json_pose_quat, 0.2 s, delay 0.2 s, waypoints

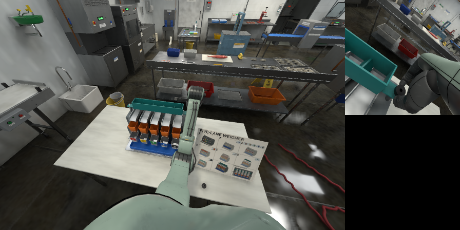R 538 -479 319, 0 0 -100, 71 -70 0, 15, tips 19 32 149, 21 77 150, 9 54 78, -13 51 69. Base. Head -33 45. Camera 98 -45 881, 59 -39 -71, -55 -83 0
{"arm": {"position": [0.538, -0.479, 0.319], "rotation": [0.001, 0.923, 0.385, 0.001], "gripper": 0.015, "thumb": [0.019, 0.032, 0.149], "index": [0.021, 0.077, 0.150], "middle": [0.009, 0.054, 0.078], "ring": [-0.013, 0.051, 0.069]}, "base": [0.000, 0.000, 0.000], "head": [-0.585, 0.786]}

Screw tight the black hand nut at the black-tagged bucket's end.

{"arm": {"position": [0.538, -0.479, 0.320], "rotation": [0.001, 0.921, 0.389, 0.000], "gripper": 0.006, "thumb": [-0.001, 0.039, 0.149], "index": [0.039, 0.070, 0.150], "middle": [0.009, 0.054, 0.082], "ring": [-0.013, 0.051, 0.072]}, "head": [-0.587, 0.786]}
